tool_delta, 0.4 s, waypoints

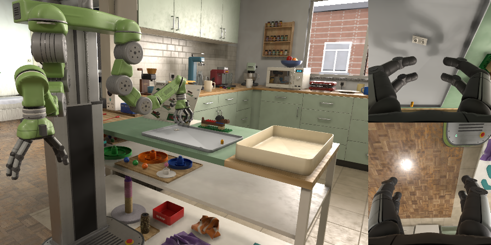R -427 310 771, 0 100 0, 61 0 79, 126, tips 18 -74 147, 18 74 147, -18 74 147, -18 -74 147. L 10 357 1634, 14 98 -10, 60 -1 80, 47, tips 18 32 130, 18 -31 130, -18 -32 130, -18 31 130. Base. Camera 407, 1 21 98, 100 -3 0

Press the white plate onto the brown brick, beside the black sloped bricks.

R500500500500500500500 L520474514505501523501t500500500i500500500m500500500r500500500 B500500500
